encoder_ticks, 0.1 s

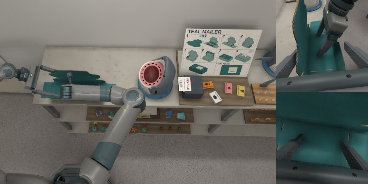R joints 87 31 -99 114 54 -80 90, 644 -103 19, 48 -1 -88, -1 -100 0, 110. L joints 85 39 -92 98 124 -41 -51, 626 1 115, 1 -82 -57, -100 0 -1, 128. Torso joints 611. Base. Camera 70 -450 1230, 42 0 -91, 2 -100 0
3036,2396,925,3350,2666,1132,3069,110,3011,2492,1006,3163,3460,1577,1473,128,611,0,0,2048

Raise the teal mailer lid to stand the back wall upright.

3029,2394,920,3341,2666,1138,3064,110,2975,2490,985,3171,3445,1612,1454,128,610,0,0,2048
